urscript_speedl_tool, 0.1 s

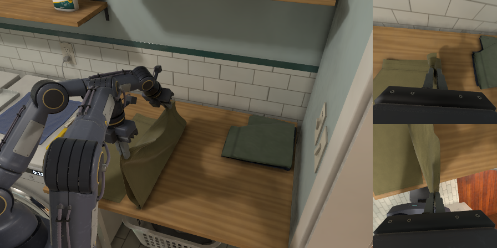R -193 689 690, 12 99 -6, 89 -14 -43, 3. L -82 775 1054, 34 84 43, 89 -14 -43, 8. Base. Camera 927, 0 64 77, 100 1 0

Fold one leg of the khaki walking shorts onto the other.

speedl(in_tool([0.000, 0.000, 0.000, 0.00, 0.00, 0.00]), a=5) # right
rq_move(241) # right
speedl(in_tool([0.000, 0.000, 0.000, 0.00, 0.00, 0.00]), a=5) # left
rq_move(238) # left
set_base([-0.009, 0.041, -0.04])
